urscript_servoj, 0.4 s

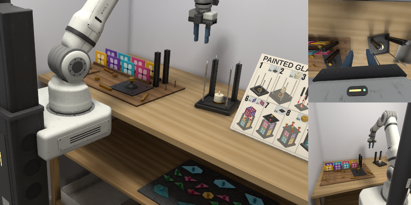R joints 11 30 81 1 65 -17, 660 -106 251, 9 1 -100, 10 -99 0, 39. Torso joints 508. Base. Camera -670 -1005 626, 70 60 -39, 67 -74 6
servoj([0.1833, 0.5182, 1.4092, 0.0239, 1.1314, -0.2963])
rq_move(165)
set_torso([0.508])
set_base([0.000, 0.000, 0.0000])

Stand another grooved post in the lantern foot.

servoj([-0.0213, 0.5063, 1.4775, 0.0043, 1.1368, -0.0045])
set_base([0.000, 0.000, -0.0003])
